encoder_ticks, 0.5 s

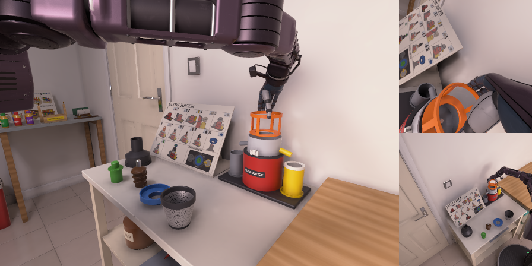R joints 78 73 -81 61 106 -53 -29, 529 -502 260, 0 2 -100, 98 18 1, 81, tips 12 -15 101, 18 94 101, 3 95 102, -11 92 101, -24 88 85. Torso joints 714. Base. Camera -184 -457 367, 94 24 -24, 24 -97 -2
2939,2878,1128,2740,3255,1446,1721,81,12,-15,101,18,94,101,3,95,102,-11,92,101,-24,88,85,714,0,0,2048

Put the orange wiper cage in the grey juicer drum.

2911,2875,1133,2731,3277,1471,1702,81,12,-7,103,17,85,104,3,91,103,-10,92,101,-24,89,85,714,0,0,2048
